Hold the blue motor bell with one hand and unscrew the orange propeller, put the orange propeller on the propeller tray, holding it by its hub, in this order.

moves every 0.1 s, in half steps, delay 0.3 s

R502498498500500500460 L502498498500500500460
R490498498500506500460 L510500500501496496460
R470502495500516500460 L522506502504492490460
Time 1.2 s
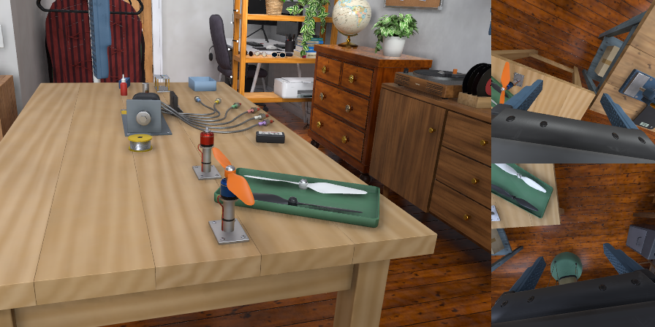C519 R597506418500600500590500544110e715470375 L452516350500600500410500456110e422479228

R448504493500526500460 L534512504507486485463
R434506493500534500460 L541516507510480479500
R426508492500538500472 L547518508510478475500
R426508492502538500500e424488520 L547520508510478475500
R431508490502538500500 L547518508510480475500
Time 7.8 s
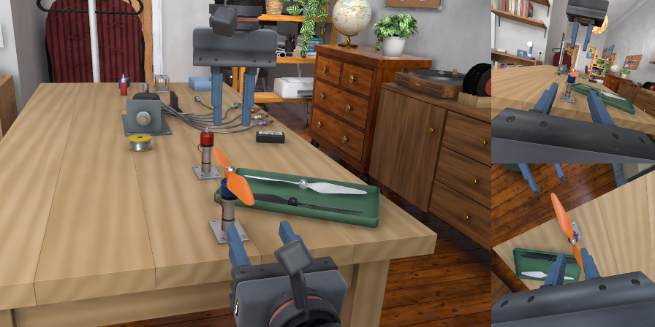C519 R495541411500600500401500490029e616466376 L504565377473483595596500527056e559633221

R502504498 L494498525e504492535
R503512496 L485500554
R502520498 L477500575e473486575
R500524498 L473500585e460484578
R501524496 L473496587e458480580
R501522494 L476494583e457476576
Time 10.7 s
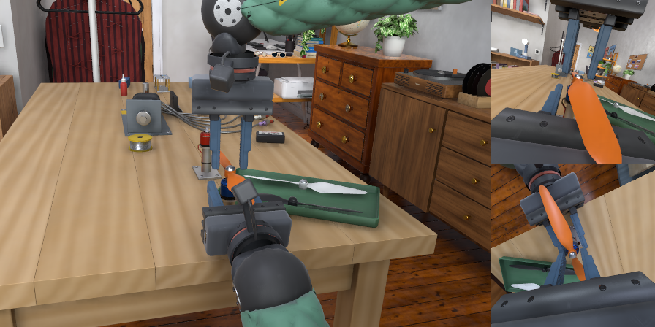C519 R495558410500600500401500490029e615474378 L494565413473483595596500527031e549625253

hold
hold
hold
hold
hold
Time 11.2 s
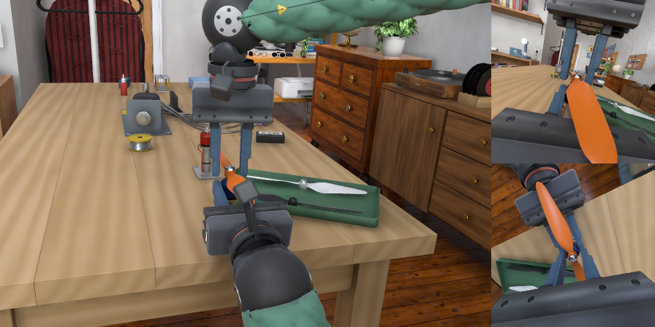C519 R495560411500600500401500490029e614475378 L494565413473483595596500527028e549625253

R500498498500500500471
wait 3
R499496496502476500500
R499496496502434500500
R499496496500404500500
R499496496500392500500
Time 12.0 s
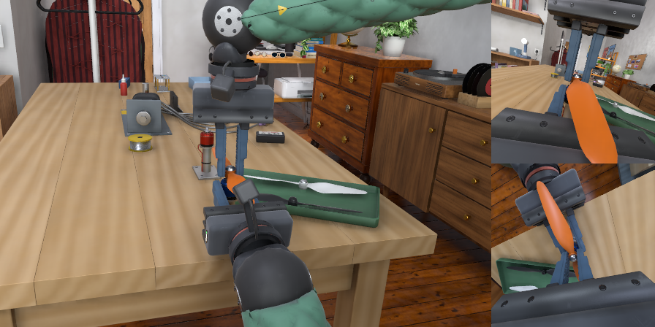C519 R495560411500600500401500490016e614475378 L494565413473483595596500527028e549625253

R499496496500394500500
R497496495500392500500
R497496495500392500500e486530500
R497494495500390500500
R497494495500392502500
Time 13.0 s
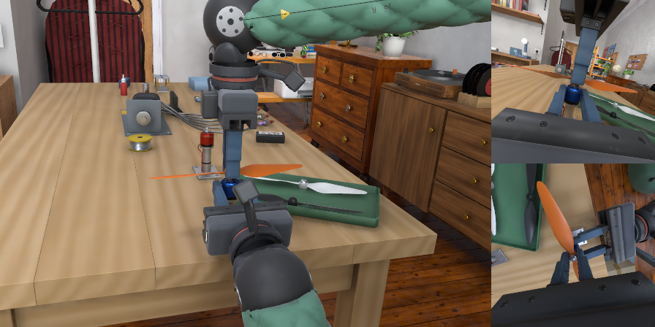C519 R495560411500600500528500404016e617483380 L494565413473483595596500527028e549624252

R497494491498390500500
R497494491498390500500
R499494492498390500500e487518496
R499492492498392500500
R499492492498392500500
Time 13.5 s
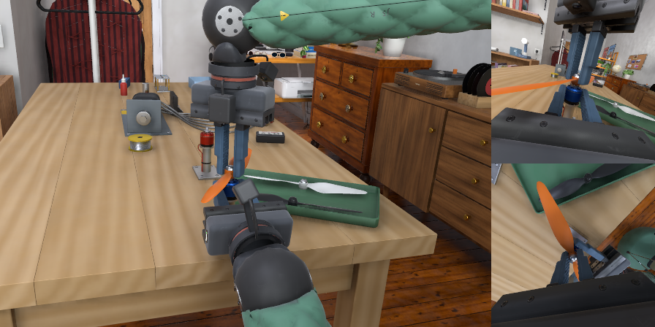C519 R495560411500600500595500470016e617486380 L494565413473483595596500527028e549625252

R499492492498390500500
R499492492500392500500
R501492492500392500500
R501492492498414498500
R501492492498458498500
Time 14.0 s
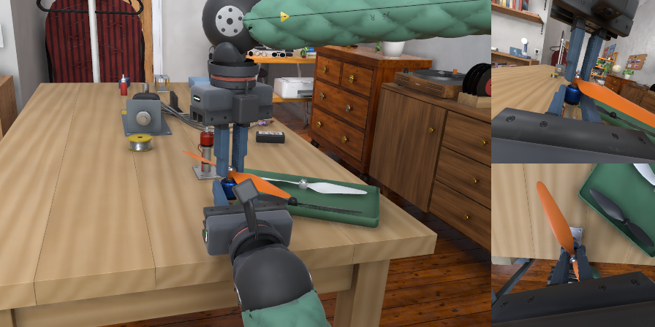C519 R495560411500600500578500563016e617488381 L494565413473483595596500527028e549625252

hold
R501492494500498500500
hold
hold
R501492494500500500513
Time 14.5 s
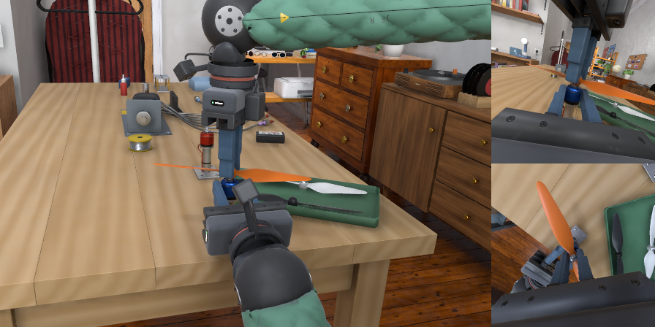C519 R495560411500600500531500595016e618490381 L494565413473483595596500527028e549625252

hold
hold
hold
R500494498500506500500
R500484498500516500500
R500480498500544500500
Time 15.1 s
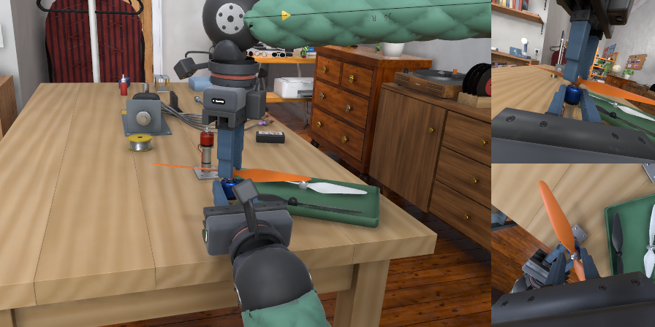C519 R495559411500600500531500595029e618490381 L494565413473483595596500527028e549624252

R500486498500580500500e483494493
R501496496498602500500
R499498496500610500500
R498498498500612500500
R500496498500612500500
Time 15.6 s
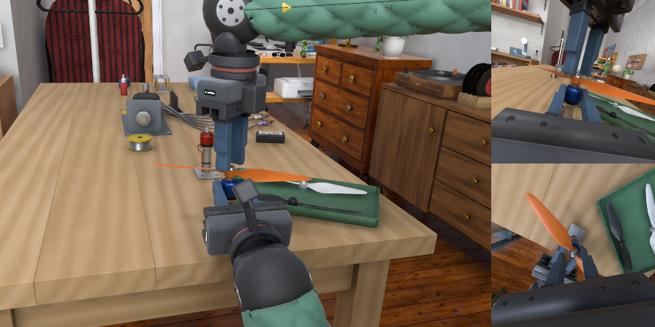C519 R495557411500600500559500581029e618488381 L494565413473483595596500527028e549625253

R502496498500610500500
R500496498500612500500e483496493
R500496498500612500500
R501496496500612500500
R501498496500612500500
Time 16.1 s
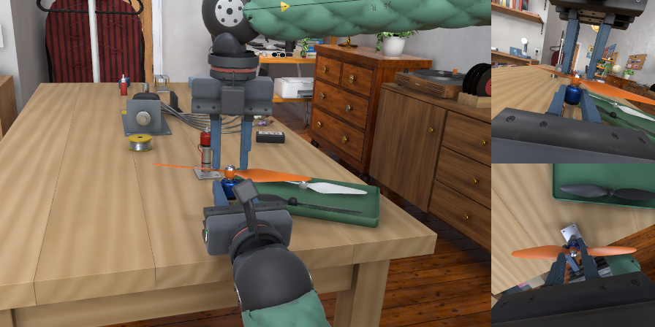C519 R495557411500600500600500494029e617485380 L494565413473483595596500527028e549625253

R500496498500612500500
R500496498500612500500
R500496498500612500500e483498493
R500496498500612500500
R500496498500610500500
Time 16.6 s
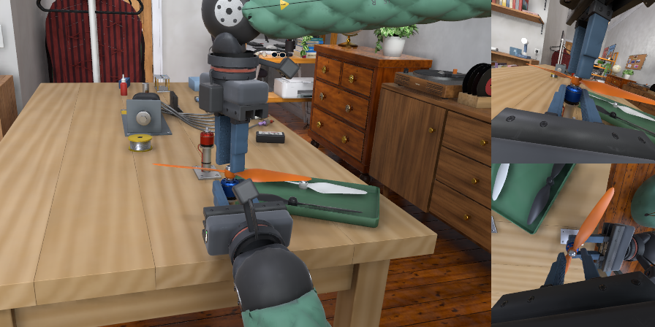C519 R495557411500600500547500412029e617482380 L494565413473483595596500527028e549624253

R501498496500610500500
R501496496502610500500e481496493
R500496498500612500500
R498496498500612500500
R500498498500610500500e477494490
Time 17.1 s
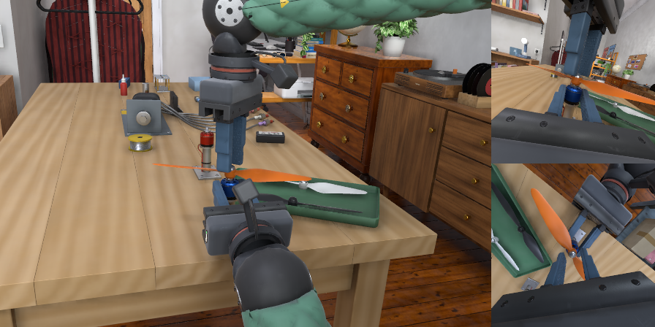C519 R495557411500600499450499413029e616478379 L494565413473483595596500527028e549624253

R501496496500610500500
R500494498500610500500
R500496498500610498500
R500496498500612500500
R500496498500612500500
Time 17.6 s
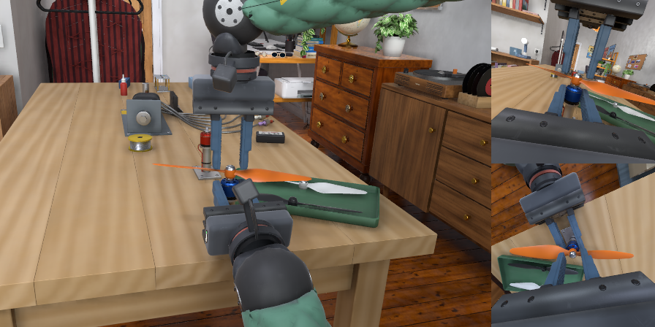C519 R495557411499600500400499498029e615472377 L494565413473483595596500527028e549625253

R502498498500612500500
R501496496500610500500e476488486
R499496496500596500500
R500496498500564500500
R502498500500542500500
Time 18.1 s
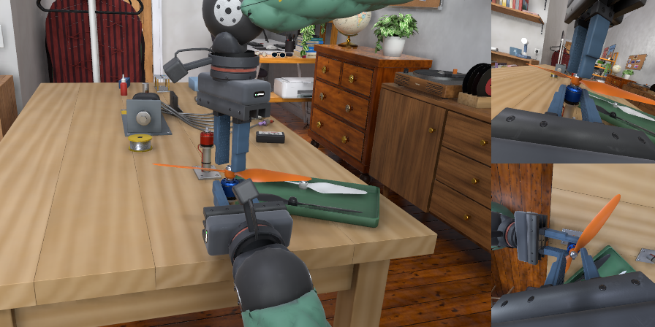C519 R495557411500600500445500583029e612467375 L494565413473483595596500527028e549625253

R500496498500534500500
R501496496500532500500e475504492
R499498494500532500500e459468469
R499500494500532500500e426432437
R499506496500530500500e415436427
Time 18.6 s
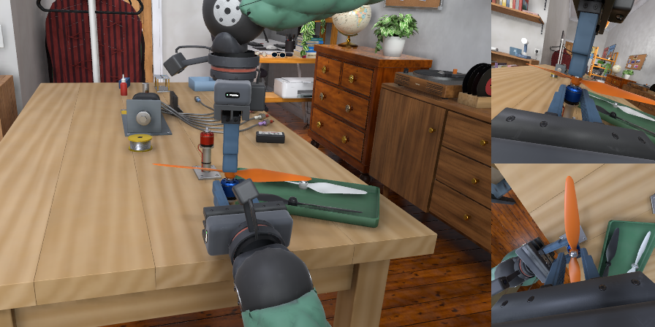C519 R495557411500600500498500600029e610462373 L494565413473483595596500527028e549625253

R500512500500524500500e423466438 L497496495
R502510502500514500500e449500467
Re475516492
R504498499 L498496498
hold
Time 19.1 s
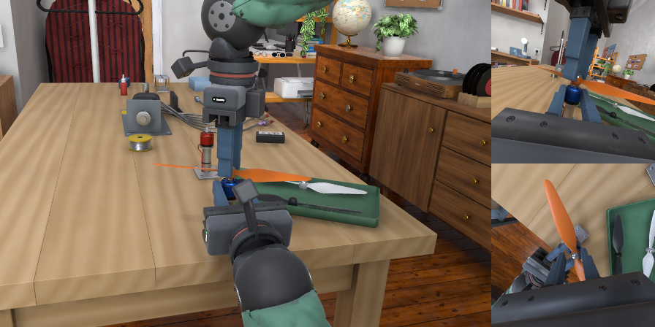C519 R495559410500600500528500596029e596445359 L494565413473483595596500527028e549624253

hold
hold
R500498498500500500471
hold
hold
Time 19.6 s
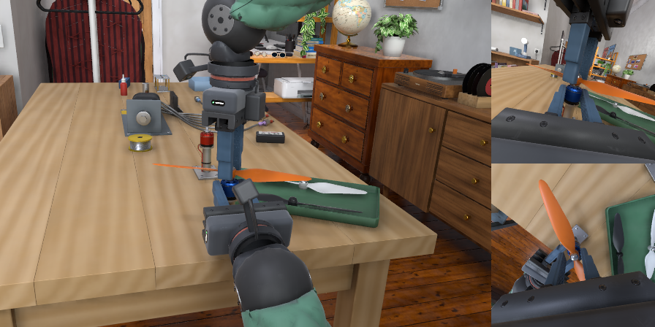C519 R495560410500600500530500595029e594444357 L494565413473483595596500527028e549624253

hold
R501496494
R501496494500500500500
R501496494500478500500e505538521
R501496492500436500500e535568555
R501496492500402500500e554594576 L498496498
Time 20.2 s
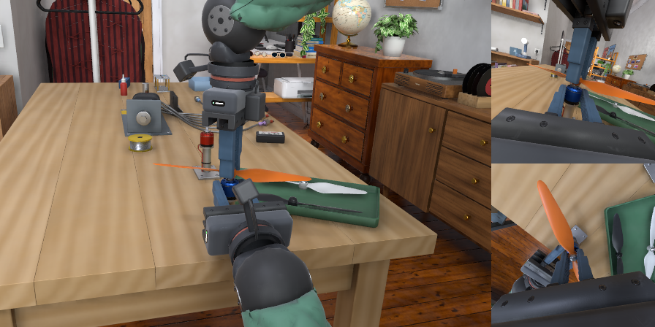C519 R495560411500600500530500595016e594444357 L494565413473483595596500527028e549624253

R501496494498392500500e549600569
R501496494498394502500e535594555
R499496494498390502500 L497496495
R499494494498390500500
R499494494500390500500
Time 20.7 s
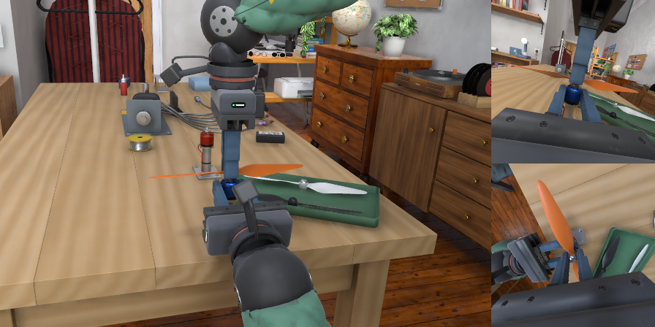C519 R495560411501600501472499596016e605455368 L494565413473483595596500527028e549625252

R499494494500392500500
R501494496498390500500
R501494496498392500500 L498496498
R499494496500390500500
R499494496500392500500e493538505
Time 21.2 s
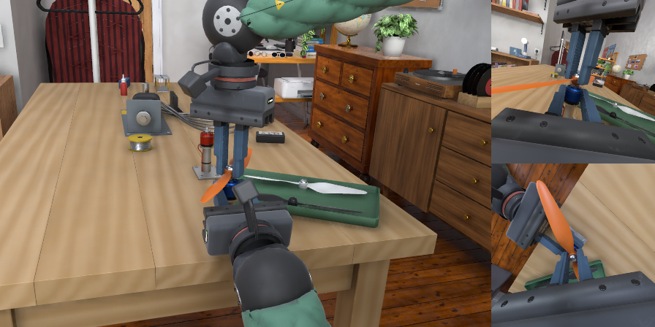C519 R495560411500600501405500530016e611465374 L494565413473483595596500527028e550625253

R499494496500390500500
R499494496500390500500
R499494496500392500500
R499494496500392500500
R499494496500392500500e489534502
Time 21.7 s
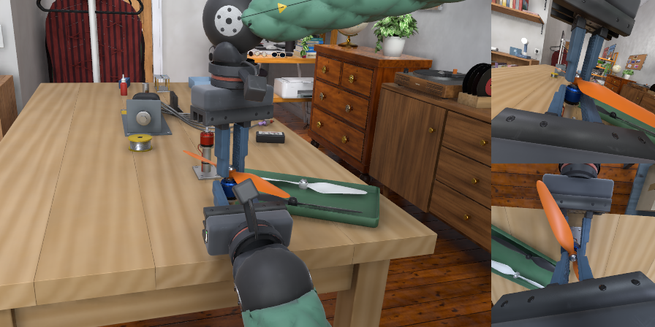C519 R495560411500600500422500437016e614472377 L494565413473483595596500527028e550625253

R497494493500390500500
R497494493500394500500
R497494493498392500500
R497494493498390500500e490530498
R497492493500390500500
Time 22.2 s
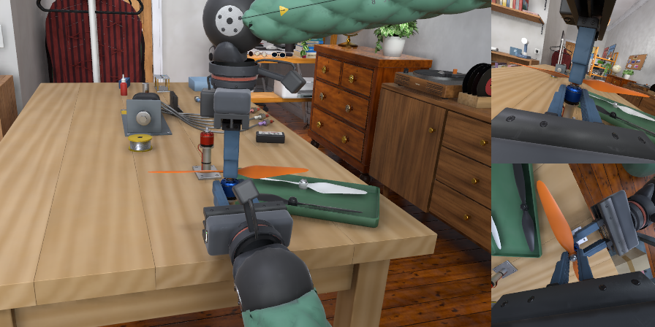C519 R495560411500600500509500400016e615477379 L494565413473483595596500527028e550624253

R499492494500394500500
R499492494498394500500
R499492492498394500500
R499492492498392500500e484524497
R499492492498392500500e482524497
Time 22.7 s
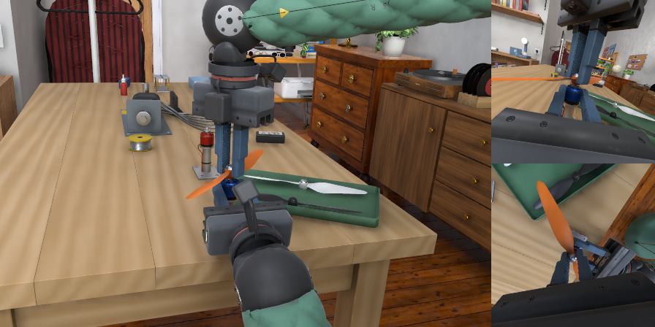C519 R495560411500600501588500453016e616481380 L494565413473483595596500527028e550624253

R499492492498392500500e482524497
R499492492498390500500
R499492492500392500500
R501492492500394500500
R501492494498416498500
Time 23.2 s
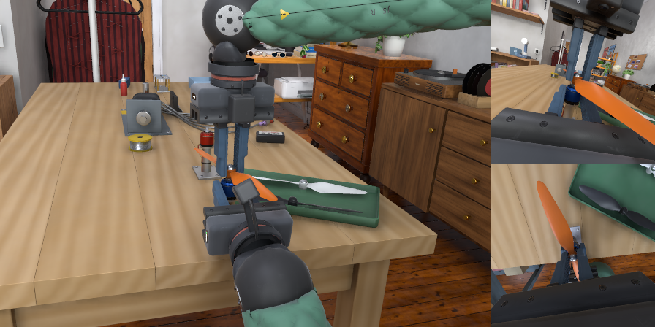C519 R495560411500600500589500546016e617484380 L494565413473483595596500527028e550625253

R501492494498458498500
L497496495
R501492494
R501492494500500500500
hold
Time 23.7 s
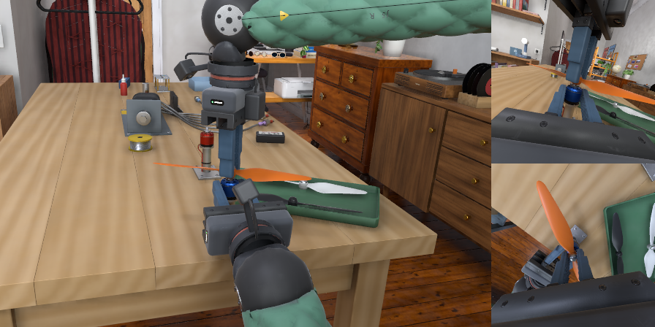C519 R495560411500600500531500595016e617487381 L494565413473483595596500527028e550625253

hold
R501492494500500500513 L498496498
hold
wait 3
L497496495
R500492498500508500500
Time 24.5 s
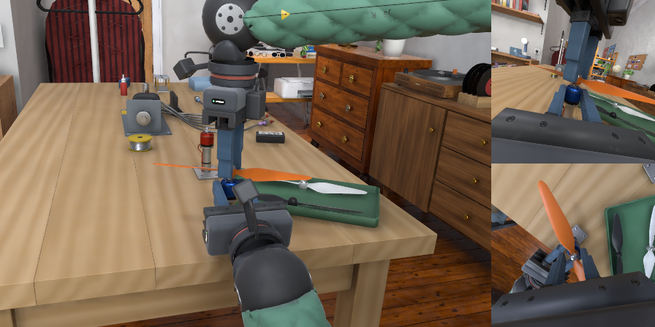C519 R495559411500600500530500595029e618487381 L494565413473483595596500527028e550625253

R502482498500518500500
R502480498500544500500
R500488498500578500500e483496493 L498496498
R498494498500602500500
R498496498500612500500
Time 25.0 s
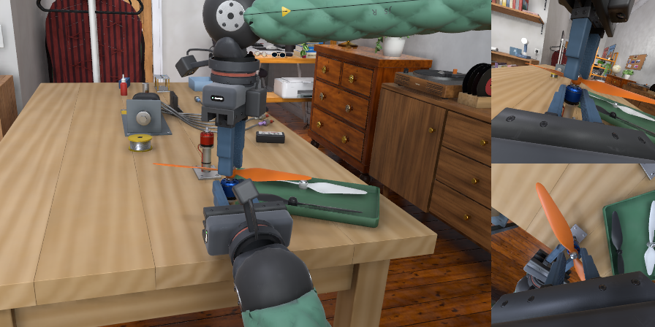C519 R495558411500600500536500593029e618486381 L494565413473483595596500527028e550625253

R500498498500612500500
R500498498500612500500
R500496498500612500500e483500493 L497496495
R500496498500610500500
R501494496500612500500
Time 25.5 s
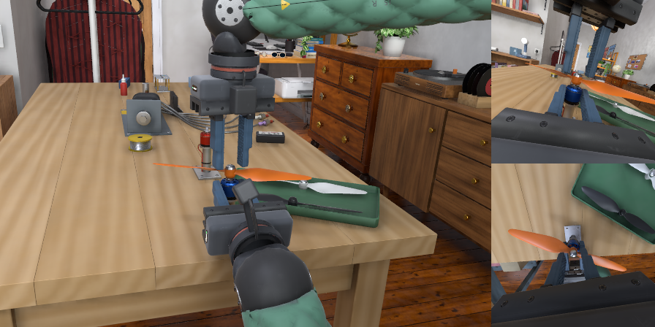C519 R495557411500600500594500533029e617483380 L494565413473483595596500527028e550625253

R501496496500610500500e483498493
R500498498500610500500 L498496498
R500496498500610500500
R501496496500612500500
R501496496500612500500e481492491
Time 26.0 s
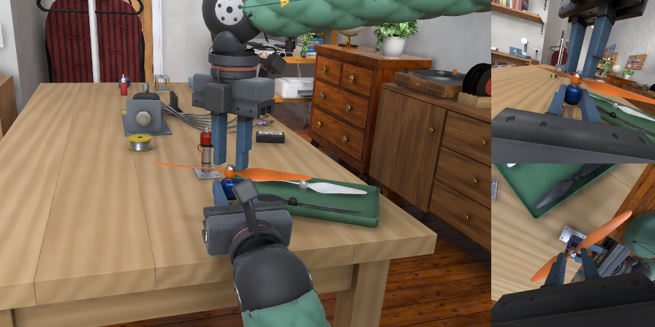C519 R495556411500600500577500437029e616479379 L494565413473483595596500527028e549625253

R500498498500612500500
R500496498502610500500 L497496495
R500496498502610500500
R501496496500610500500
R501496496500610500500
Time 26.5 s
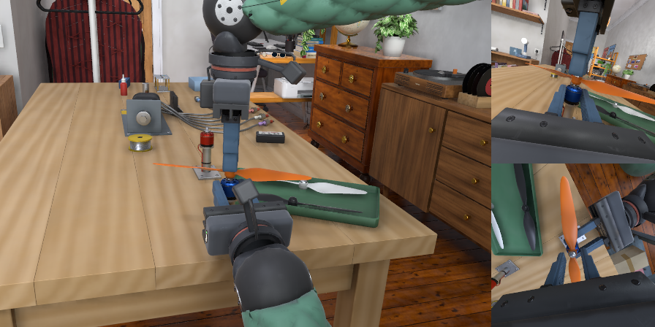C519 R495557411500600499488499401029e615474378 L494565413473483595596500527028e550624253

R500496498500610500500e476490488 L498496498
R498496498500612500500
R500496498500612500500
R500496498500612500500
R500496498500612500500
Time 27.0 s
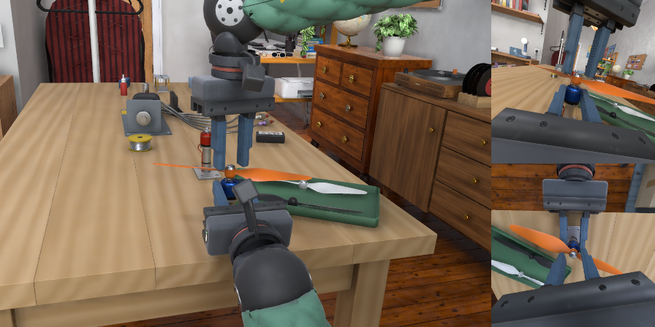C519 R495557411500600500414500449029e614469376 L494565413473483595596500527028e550624253

R501498496500610500500
R502496498500610500500
R500496498500610500500e470490483 L497496495
R500496498500610500500
R498494498500600500500
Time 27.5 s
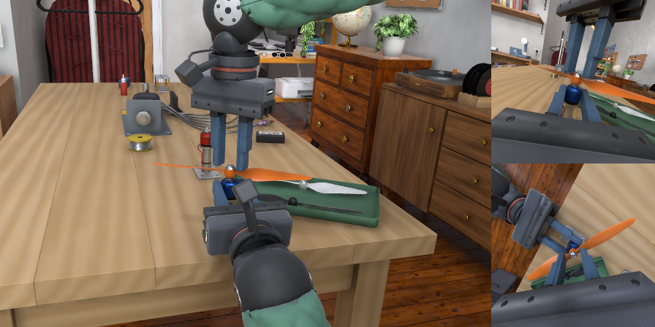C519 R495557411500600500417500555029e611463373 L494565413473483595596500527028e550624253

R502496498500578500500
R500498498500560500500 L498496498
R501498496500552500500e470502487
R501502494500546498500e446474460
R501510496500536500500e427462443
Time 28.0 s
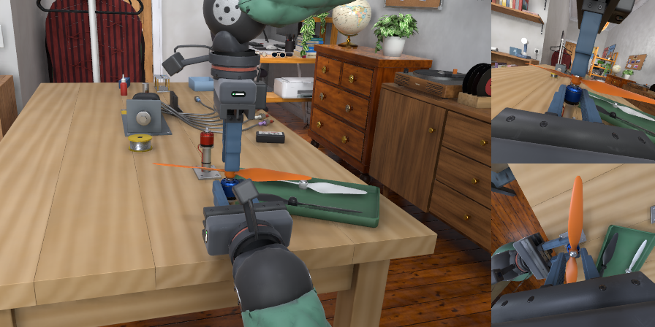C519 R495556411500600500492500600029e607456369 L494565413473483595596500527028e550625253

R498512498500524500500e432480448 L497496495
R500508500e458506475
hold
R504498499 L498496498
hold
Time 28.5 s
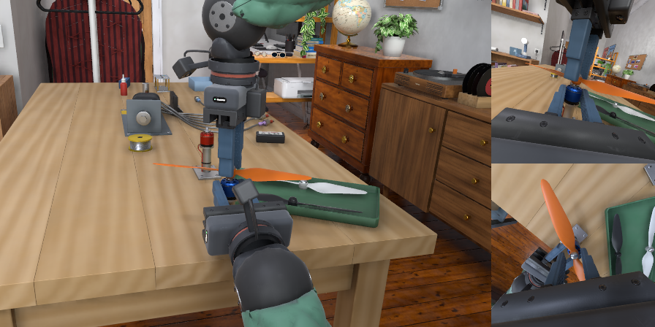C519 R495559410500600500529500596029e596445358 L494565413473483595596500527028e550624253

hold
R500496498500500500471
hold
hold
hold
